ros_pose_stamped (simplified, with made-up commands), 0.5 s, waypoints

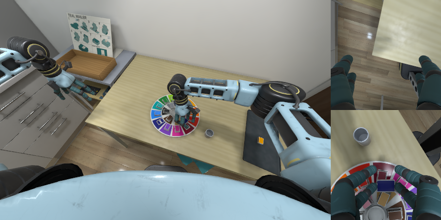R 375 -96 90, -30 -31 -90, -72 69 0, 30, tips 19 -24 131, 19 23 131, -19 24 131, -19 -24 131. L 439 444 195, 0 0 -100, 0 -100 0, 112, tips 19 66 131, 19 -66 131, -19 -66 131, -19 66 131. Base. Camera 122 5 611, 52 3 -85, 5 -100 0
right_pose: {position: {x: 0.3750, y: -0.0956, z: 0.0904}, orientation: {x: 0.381, y: -0.898, z: 0.089, w: 0.203}}
right_gripper: {position: 0.0305}
right_thumb: {thumb_x: 0.0186, thumb_y: -0.0236, thumb_z: 0.1313}
right_index: {index_x: 0.0186, index_y: 0.0230, index_z: 0.1309}
right_middle: {middle_x: -0.0186, middle_y: 0.0240, middle_z: 0.1310}
right_ring: {ring_x: -0.0186, ring_y: -0.0243, ring_z: 0.1312}
left_pose: {position: {x: 0.4391, y: 0.4442, z: 0.1950}, orientation: {x: -1.000, y: 0.000, z: 0.001, w: 0.000}}
left_gripper: {position: 0.1117}
left_thumb: {thumb_x: 0.0186, thumb_y: 0.0661, thumb_z: 0.1310}
left_index: {index_x: 0.0186, index_y: -0.0661, index_z: 0.1310}
left_middle: {middle_x: -0.0186, middle_y: -0.0661, middle_z: 0.1310}
left_ring: {ring_x: -0.0186, ring_y: 0.0661, ring_z: 0.1310}
base: {forward: 0.0000, left: 0.0000, turn_left: 0.000}

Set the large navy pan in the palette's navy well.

right_pose: {position: {x: 0.3941, y: 0.0266, z: 0.0745}, orientation: {x: 0.322, y: -0.921, z: 0.074, w: 0.204}}
right_gripper: {position: 0.0308}
right_thumb: {thumb_x: 0.0186, thumb_y: -0.0238, thumb_z: 0.1308}
right_index: {index_x: 0.0186, index_y: 0.0235, index_z: 0.1304}
right_middle: {middle_x: -0.0186, middle_y: 0.0192, middle_z: 0.1293}
right_ring: {ring_x: -0.0186, ring_y: -0.0182, ring_z: 0.1292}
left_pose: {position: {x: 0.4389, y: 0.4432, z: 0.1955}, orientation: {x: -1.000, y: 0.000, z: 0.001, w: 0.000}}
base: {forward: 0.0001, left: 0.0002, turn_left: 0.000}
